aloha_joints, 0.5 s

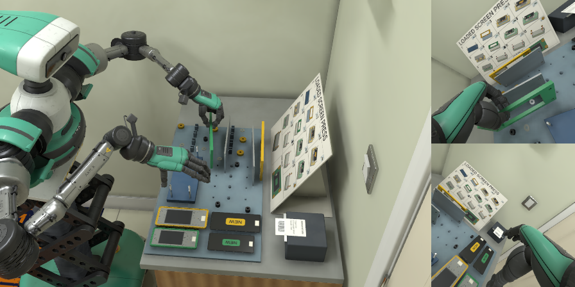R joints 102 70 -77 135 59 -71 58, 499 -166 252, 25 4 -97, 95 17 25, 96, tips 15 -12 123, 21 106 124, 4 106 125, -13 107 122, -28 104 102. L joints 75 65 -65 123 49 -81 65, 522 224 127, -1 0 -100, -99 -15 1, 4, tips 15 -37 124, 24 -56 126, 6 -56 125, -10 -41 56, -22 -42 51. Torso joints 220. Base. Camera 680 -966 1080, -9 75 -66, 99 10 -2
[1.304, 1.130, -1.141, 2.145, 0.860, -1.417, 1.126, 0.04, 0.015, -0.037, 0.124, 0.024, -0.056, 0.126, 0.006, -0.056, 0.125, -0.010, -0.041, 0.056, -0.022, -0.042, 0.051, 1.778, 1.227, -1.337, 2.348, 1.023, -1.241, 1.019, 1.00, 0.015, -0.012, 0.123, 0.021, 0.106, 0.124, 0.004, 0.106, 0.125, -0.013, 0.107, 0.122, -0.028, 0.104, 0.102, 0.220, 0.000, 0.000, 0.000]

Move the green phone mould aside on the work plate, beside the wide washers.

[1.265, 1.157, -1.140, 2.159, 0.833, -1.348, 1.166, 0.00, 0.017, -0.053, 0.119, 0.022, -0.048, 0.122, 0.006, -0.050, 0.122, -0.011, -0.043, 0.056, -0.021, -0.041, 0.052, 1.778, 1.227, -1.337, 2.348, 1.023, -1.241, 1.019, 1.00, 0.015, -0.012, 0.123, 0.021, 0.106, 0.124, 0.004, 0.106, 0.125, -0.013, 0.107, 0.122, -0.028, 0.104, 0.102, 0.220, 0.000, 0.000, 0.000]
